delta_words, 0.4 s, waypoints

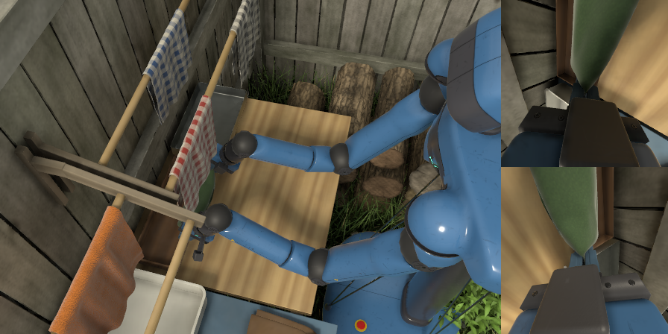R -192 1310 819, -54 82 16, -79 -57 23, 8. L -261 1309 583, -54 82 16, 79 57 -23, 7. Base. Camera 1423, -4 85 53, 100 5 0

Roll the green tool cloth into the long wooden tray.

R left 39 up 2 away 11 tipaway 1 tipleft 3 close 1 L left 39 up 1 away 12 tipaway 1 tipleft 3 close 2 B500500500
